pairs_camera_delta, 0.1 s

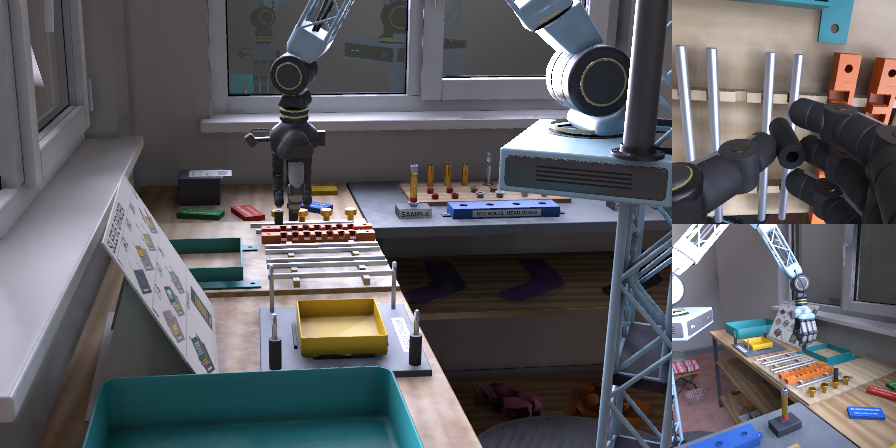R -90 -52 1939, -2 92 39, -14 -39 91, 15, tips 0 -17 175, 30 12 176, 0 21 179, -30 13 176. Base. Camera 627, 0 -96 -28

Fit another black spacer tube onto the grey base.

position x=-6 y=+14 z=-68 rotation rx=-0.1 ry=+0.2 rz=+0.0 grip=-14 thumb thumb_x=+0 thumb_y=+7 thumb_z=-3 index index_x=+0 index_y=+0 index_z=+0 middle middle_x=+0 middle_y=-12 middle_z=-4 ring ring_x=+0 ring_y=+0 ring_z=+0 | base forward=+0 left=+0 turn_left=+0.0
